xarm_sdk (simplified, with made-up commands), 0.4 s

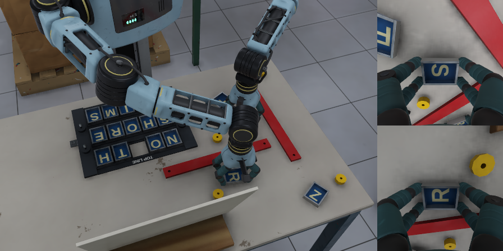R 578 -30 16, 0 0 -100, -49 -87 0, 53, tips 19 -34 131, 19 35 131, -19 35 131, -19 -34 131. L 443 115 27, 0 0 -100, 90 43 0, 54, tips 19 35 131, 19 -35 131, -19 -35 131, -19 35 131. Base. Camera 929 -454 900, -50 38 -78, 60 80 0
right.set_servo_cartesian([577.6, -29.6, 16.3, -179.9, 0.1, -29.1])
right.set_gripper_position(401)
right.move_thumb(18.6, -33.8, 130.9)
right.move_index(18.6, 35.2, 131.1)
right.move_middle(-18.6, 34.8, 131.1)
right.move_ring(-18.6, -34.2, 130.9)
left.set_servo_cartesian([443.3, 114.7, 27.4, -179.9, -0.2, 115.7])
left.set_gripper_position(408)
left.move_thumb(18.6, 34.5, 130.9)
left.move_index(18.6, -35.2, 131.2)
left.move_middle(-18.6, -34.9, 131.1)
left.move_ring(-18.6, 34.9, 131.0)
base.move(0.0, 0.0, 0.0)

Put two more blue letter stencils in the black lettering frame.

right.set_servo_cartesian([557.3, -42.4, 61.7, -179.9, 0.0, -35.7])
right.set_gripper_position(297)
right.move_thumb(18.6, -32.2, 130.8)
right.move_index(18.6, 31.4, 131.1)
right.move_middle(-18.6, 31.1, 131.1)
right.move_ring(-18.6, -30.5, 130.9)
left.set_servo_cartesian([379.2, 71.4, 69.4, -179.9, 0.0, 103.6])
left.set_gripper_position(302)
left.move_thumb(18.6, 33.9, 130.8)
left.move_index(18.6, -33.3, 131.2)
left.move_middle(-18.6, -32.9, 131.1)
left.move_ring(-18.6, 34.3, 131.0)
base.move(0.0, 0.1, 0.0)
